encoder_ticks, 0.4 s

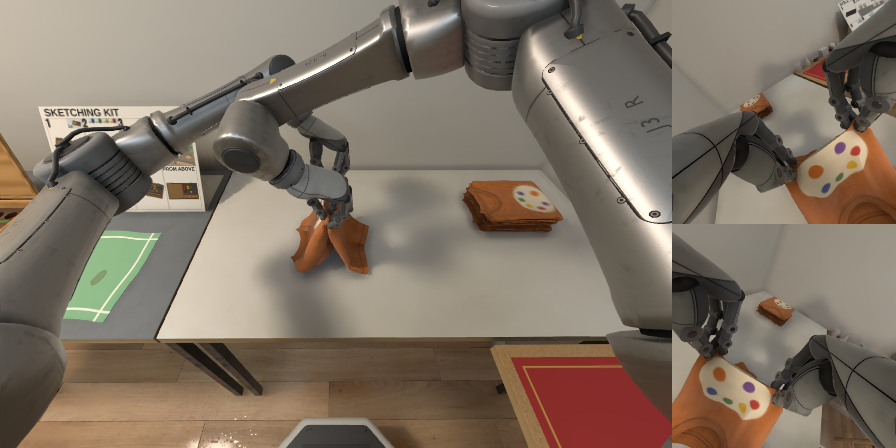R joints 115 20 -102 87 -78 101 -11, 526 16 181, 15 -1 -99, 9 -100 3, 1, tips 17 40 135, 27 54 136, 7 59 136, -11 52 132. L joints 76 37 -53 84 110 -77 -34, 652 16 178, -15 -2 -99, 8 100 -3, 0, tips 17 -40 135, 26 -55 136, 6 -58 135, -11 -52 131. Torso joints 640. Base. Head 0 46. Camera 137 1 559, 69 0 -72, 0 -100 0
3355,2278,892,3042,1155,3194,1924,1,17,40,135,27,54,136,7,59,136,-11,52,132,2914,2472,1440,3001,3297,1175,1667,0,17,-40,135,26,-55,136,6,-58,135,-11,-52,131,640,0,0,2048,2049,2573

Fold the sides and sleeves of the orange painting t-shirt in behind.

3412,2295,867,3045,1203,3182,1894,0,19,60,128,23,43,131,6,53,133,-11,52,131,2943,2475,1454,2994,3315,1152,1683,0,19,-59,128,22,-42,131,6,-52,132,-11,-53,131,640,0,0,2048,2049,2572
